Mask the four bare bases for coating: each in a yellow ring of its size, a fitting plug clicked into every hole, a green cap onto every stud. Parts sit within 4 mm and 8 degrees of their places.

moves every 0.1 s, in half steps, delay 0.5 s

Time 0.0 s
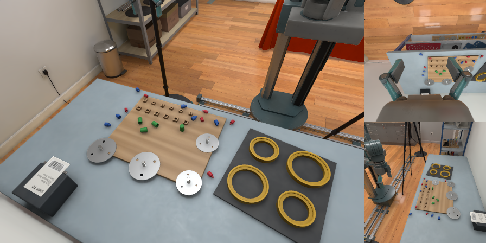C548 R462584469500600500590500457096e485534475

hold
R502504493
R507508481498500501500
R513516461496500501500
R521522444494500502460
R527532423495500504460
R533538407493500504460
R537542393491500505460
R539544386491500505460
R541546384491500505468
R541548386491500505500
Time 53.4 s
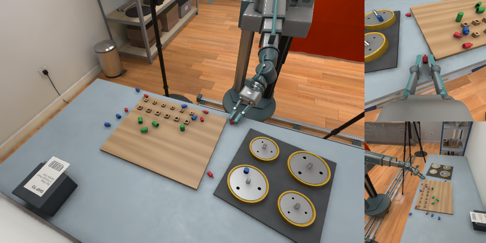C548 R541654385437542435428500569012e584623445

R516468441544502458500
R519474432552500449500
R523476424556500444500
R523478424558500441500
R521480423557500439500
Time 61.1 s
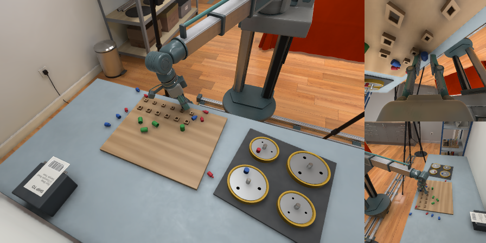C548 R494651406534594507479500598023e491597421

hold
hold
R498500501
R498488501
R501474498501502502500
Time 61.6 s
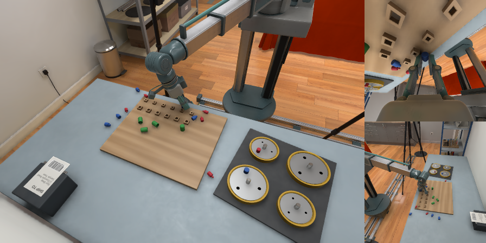C548 R494651406534594507479500598015e492597420

R510462478500512500500
R521462452500522500500
R535472421500536500500
R545484399500546500500
R551496389500552500500
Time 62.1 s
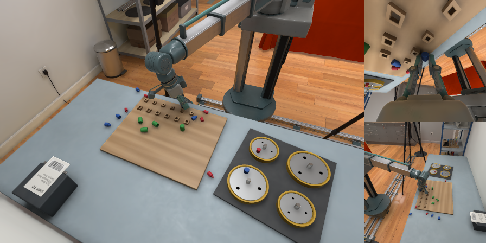C548 R494650406534594507479500598014e491597420

R549504390500550500500
R541516405498544501500
R532524426498534501500
R520530454498522499500
R512530476
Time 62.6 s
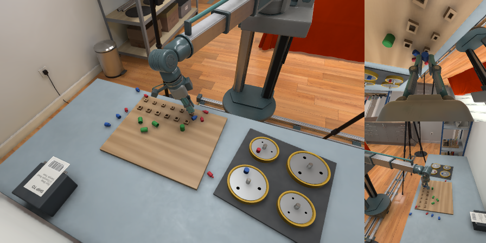C548 R500644392534594500503499600014e496590413

R504524493500504500500
R499516498
hold
R500504500
hold
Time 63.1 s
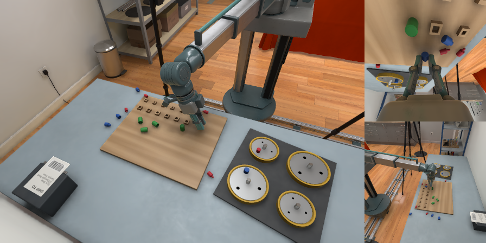C548 R508648374533594490530500595014e504593400

hold
hold
R500500500500500500514
hold
hold
hold
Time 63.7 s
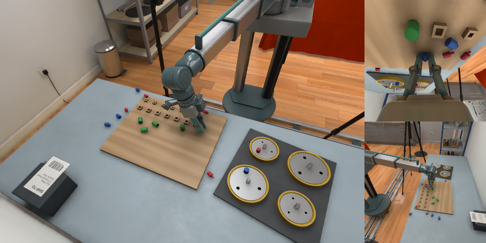C548 R508651374532594490531500595014e504597400

hold
hold
hold
hold
R501490502
R499480502499500498500
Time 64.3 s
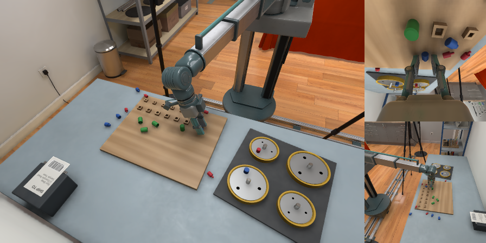C548 R508651374532594490531500595028e504597400

R493470504498500492500
R485468505495500485500
R479486506491502478500
R477506507491502476500
R483522507492500481500
R490522503497500488500
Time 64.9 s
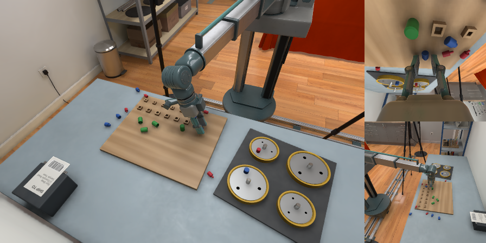C548 R508649374533594490531500595028e504595400

R498518501
R500514500
hold
hold
hold
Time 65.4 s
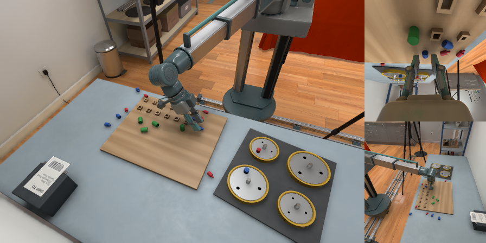C548 R504647375545588484532500595028e494597403

R498502501
R498504501
hold
R498502501500500500472
hold
hold
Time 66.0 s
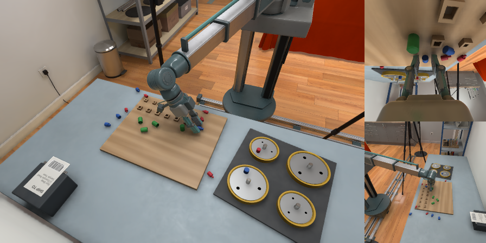C548 R504650375547587484532500595028e493600403

hold
hold
hold
R500498500
R502486499
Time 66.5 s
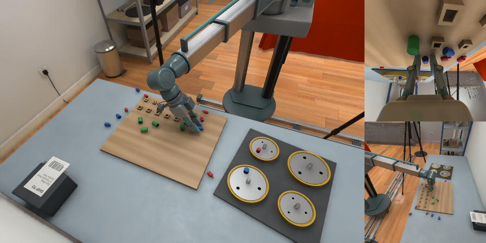C548 R503651375547587484532500595016e492600404

R503474495501498502500
R510466478505492515500
R520466456509486531500
R534470432512478547500
R542474417513472559500
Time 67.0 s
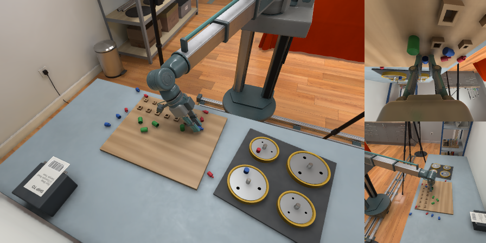C548 R503650375547587484532500595014e492600404

R546480407511468566500
R547484405510468568500
R547486405506468571500
R547488405502468570500
R548490407498466571500
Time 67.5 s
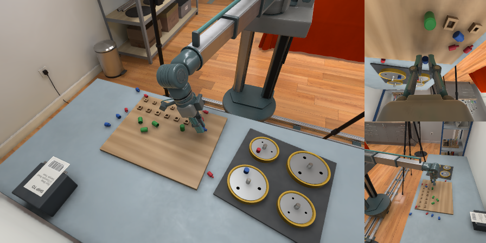C548 R508644367530595493522500598014e502591394

R548492407494466571500
R546494409490466572500
R546494409487466570500
R545498412482468568500
R542502415481468564500
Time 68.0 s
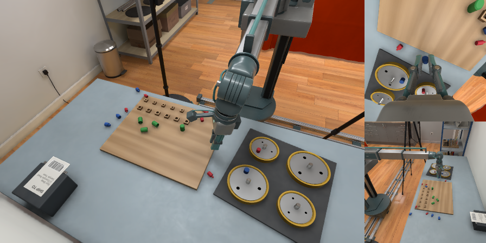C548 R518640346478598499497500600014e536585371

R537508427481472556500
R530516439482476545500
R518522461488484529500
R509526481494492514500
R501520496
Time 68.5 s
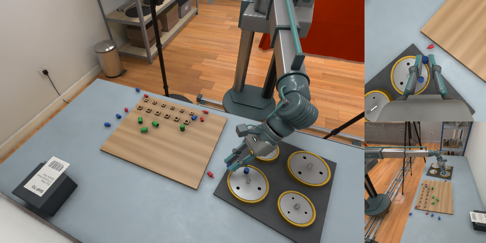C548 R528639325434572480472500596014e569596361

hold
hold
hold
hold
hold
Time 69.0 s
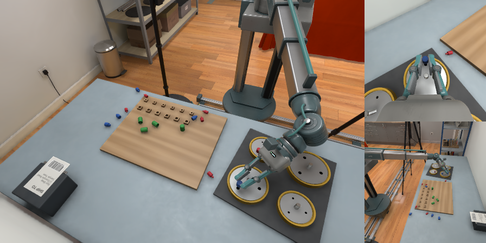C548 R533643315421550464459500591014e583611360

R500504500
R500508500
R500510500
R499510498
R499510498
R500512500
R500518500499500498500
R500526500501500496500
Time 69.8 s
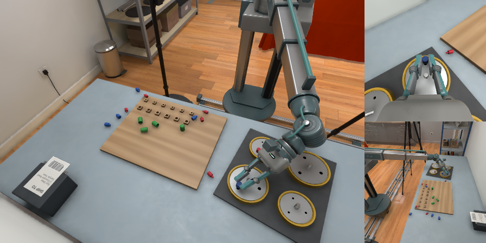C548 R533644315421550464459500591014e583613360

R499534498503500495500
R499538496
R499534496503500495500
R499530496
hold
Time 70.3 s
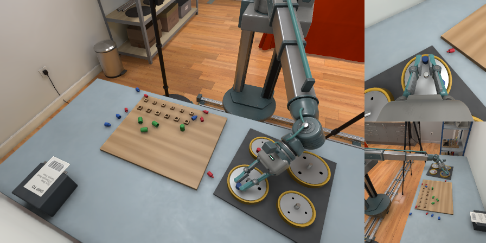C548 R533646315421550464459500591014e583615360

hold
R499516498503500497500
R499504498502500499510
R500500500500500500505
hold
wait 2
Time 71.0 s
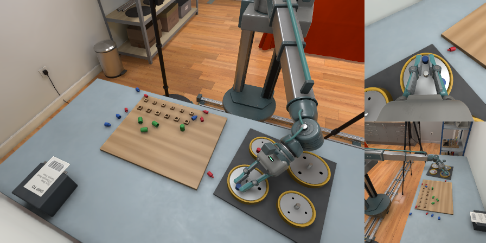C548 R533648315421550464459500591014e582617359

hold
R500486500
R498470501
R496452507503500497500
R492446521504498493500
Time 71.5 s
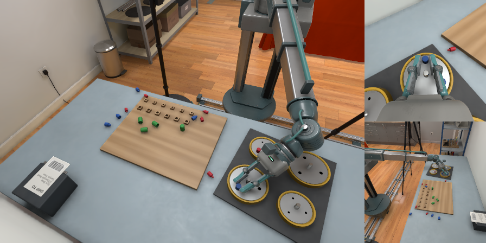C548 R533648315421549464459500591020e583617360

R476454553509494481500
R463474586516492468500
R451490608519488459500
R449500615522488456500
R449504617522488456500
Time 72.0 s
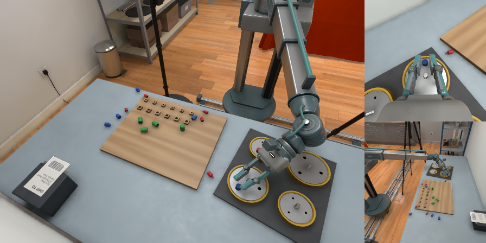C548 R533642316421551464459500591020e582613360

R449508617525488457500
R447508618525488457500
R447510616527486457500
R447510616527488457500
R447512616527488459500
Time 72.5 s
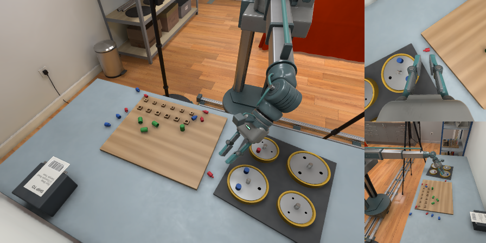C548 R524638336440573468452500588020e567597376

R448512613528488460500
R449516609529488462500
R455520595526490467500
R463522578521492473500
R475524551515494481500
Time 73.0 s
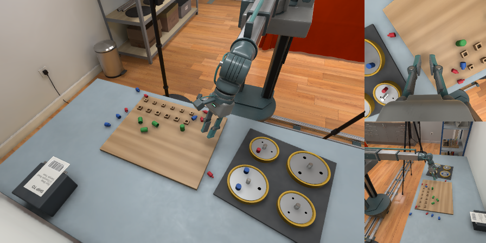C548 R512640362471594480444500583020e542588395

R486524529
R493518512
R499508504502500499500
hold
hold
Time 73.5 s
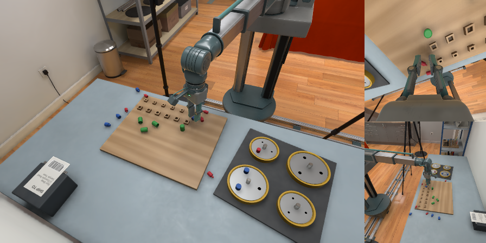C548 R502644384497600497437500578020e519587406

hold
R500490500
R500480500
R498470501506500492500
R498468499512500484500
R495478497521502473500
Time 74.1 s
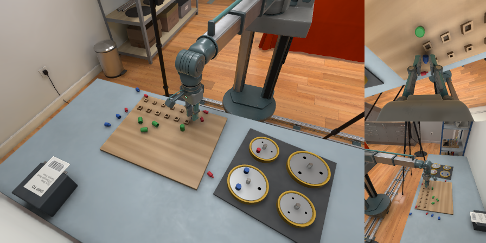C548 R500646386500600500437500577020e515590407

R495494497526502467500
R495510497528502467500
R496522499523500472500
R498526501515500481500
R498524501
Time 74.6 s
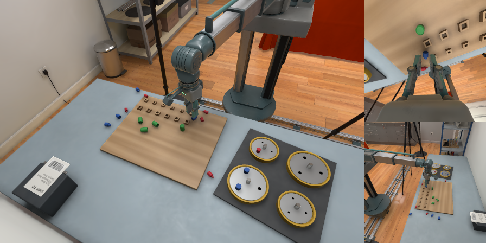C548 R500641386506600504437500577020e512586405

R500516500
hold
hold
hold
R500510500
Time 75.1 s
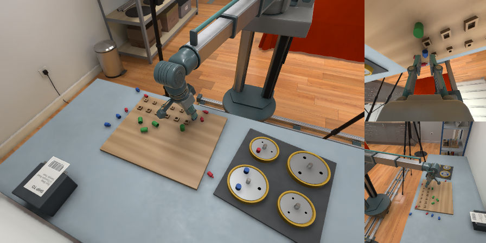C548 R499644386526594521437500578020e500590395

R500518500
R500524500
R500522500
R500516500
R500510500
R500506500
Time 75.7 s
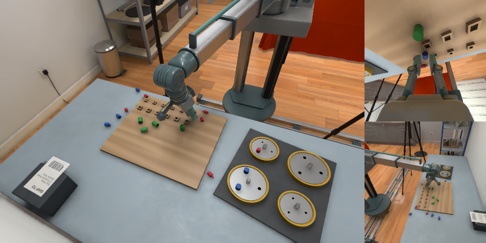C548 R499646386526594521437500578020e499593394

hold
hold
hold
R500500500502500499480
hold
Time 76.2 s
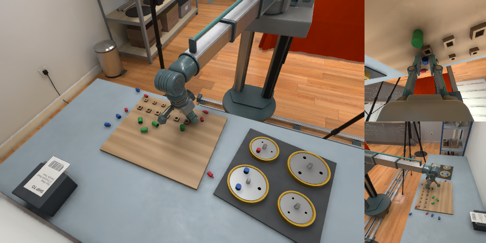C548 R499651386526594521437500578020e499596394

hold
hold
hold
hold
R500494500
R500482500
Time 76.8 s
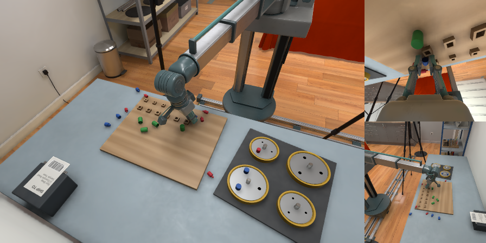C548 R499651386527594522437500578016e499597394

R507470489495502506500
R520466469487504514500
R538468445479506527500
R553472426471506538500
R563478410466508546500
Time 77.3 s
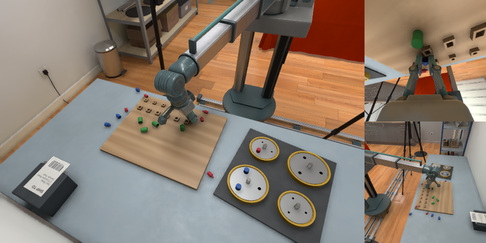C548 R499650386527594522437500578014e499597394

R568480405463510551500
R569484402463510553500
R569488400463510553500
R568490399465510552500
R569492400466510554500
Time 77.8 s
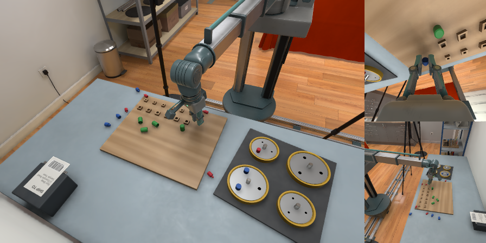C548 R506644376510599508440500580014e511589393

R569492400466510554500
R569492400466508556500
R568492399468508555500
R568496399470510555500
R566496399470510555500
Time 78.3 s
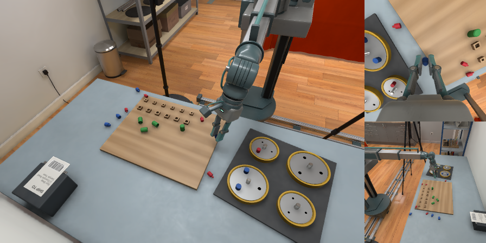C548 R522640354471594482447500585014e545587388

R565500404472508554500
R559504412475506549500
R551512425479506542500
R534518444486506531500
R518522470492504517500
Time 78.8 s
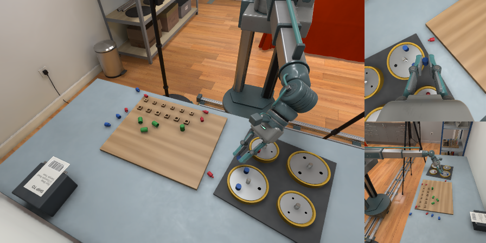C548 R537639332434567466454500589014e577598377

R507520488496502507500
R502512499
hold
R498502501
hold
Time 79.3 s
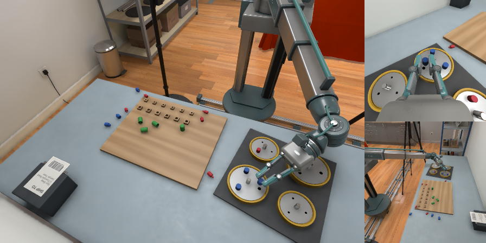C548 R548641314415536461459500591014e598616362

hold
R500500500
hold
R501504502
R501510502
R501512502
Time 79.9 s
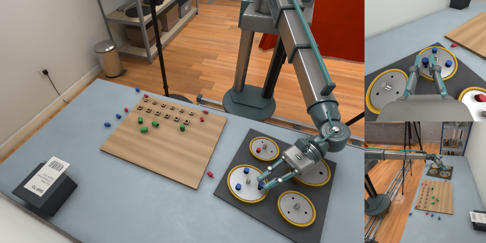C548 R549643314414534461459500591014e600621360

R502512499
R502510499
R500512500
R499518498501500498500
R499526498503500495500
R499534498
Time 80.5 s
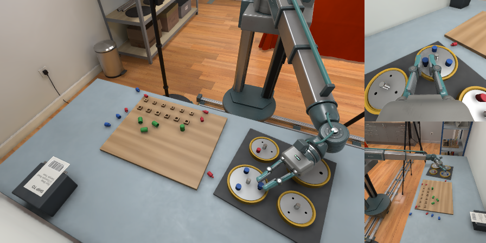C548 R549645314414534461459500591014e600622361

R499540496504500493500
R499538496
hold
hold
R499514498501500498500
